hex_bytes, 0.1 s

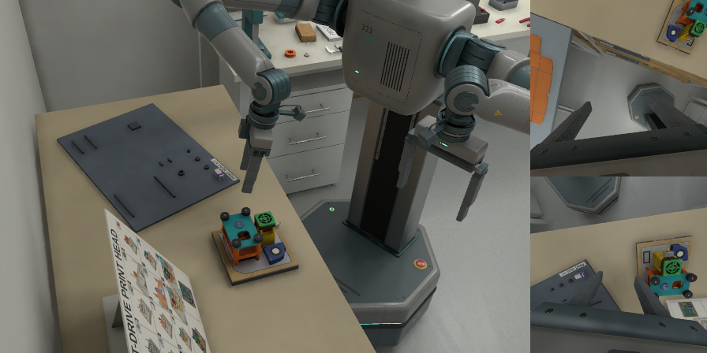R -8 925 1057, -18 98 -3, 8 -1 -100, 74. L 375 792 859, 0 100 0, -74 0 67, 128. Base. Camera 1043, 3 66 75, 100 -4 0

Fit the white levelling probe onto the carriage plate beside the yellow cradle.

7E769C8A37B47926ED6C7800800800800800800000800800800
